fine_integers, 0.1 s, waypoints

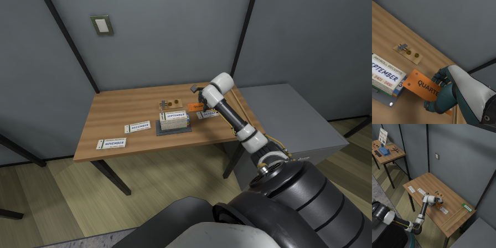R 492 -451 128, 2 6 -100, 92 -39 -1, 53, tips 15 10 124, 21 79 126, 4 79 126, -13 77 122, -28 75 109. Base. Head -34 49. Camera 69 -50 662, 52 -37 -77, -56 -83 1
49189,-45141,12817,-25854,-17046,-776,5334,1532,1034,12450,2066,7883,12568,420,7852,12564,-1271,7727,12190,-2784,7524,10931,0,0,0,-5984,8487

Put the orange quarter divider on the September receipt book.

50330,-41894,13865,-26020,-16966,-801,3898,1491,1463,12433,2069,7752,12557,419,7746,12551,-1244,7544,12157,-2779,7521,10934,-30,-38,5,-5974,8485
